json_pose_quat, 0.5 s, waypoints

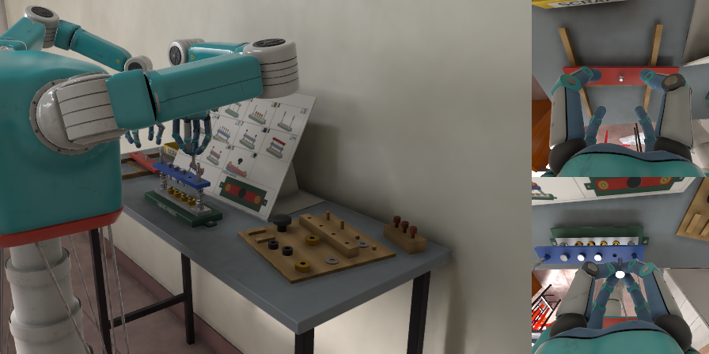R 357 -52 164, 0 0 -100, -73 -69 0, 9, tips 0 -11 122, 11 0 123, 0 11 123, -12 0 123. L 438 364 87, 0 0 -100, 63 -77 0, 70, tips 0 42 124, 42 0 123, 0 -42 123, -42 0 124. Base. Camera -266 -1102 506, 59 74 -32, 78 -62 -1
{"right": {"position": [0.357, -0.052, 0.164], "rotation": [0.001, 0.919, -0.395, -0.001], "gripper": 0.009, "thumb": [0.000, -0.011, 0.122], "index": [0.011, 0.000, 0.123], "middle": [0.000, 0.011, 0.123], "ring": [-0.012, 0.000, 0.123]}, "left": {"position": [0.438, 0.364, 0.087], "rotation": [0.002, 0.942, 0.336, -0.002], "gripper": 0.070, "thumb": [0.000, 0.042, 0.124], "index": [0.042, 0.000, 0.123], "middle": [0.000, -0.042, 0.123], "ring": [-0.042, 0.000, 0.124]}, "base": [0.000, 0.000, 0.000]}

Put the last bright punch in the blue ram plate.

{"right": {"position": [0.351, -0.041, 0.158], "rotation": [-0.001, 0.919, -0.395, -0.003], "gripper": 0.000, "thumb": [0.000, -0.004, 0.119], "index": [-0.002, 0.000, 0.115], "middle": [0.000, -0.001, 0.116], "ring": [0.000, 0.000, 0.116]}, "left": {"rotation": [0.002, 0.941, 0.338, -0.002], "index": [0.043, 0.000, 0.123], "ring": [-0.041, 0.000, 0.123]}}
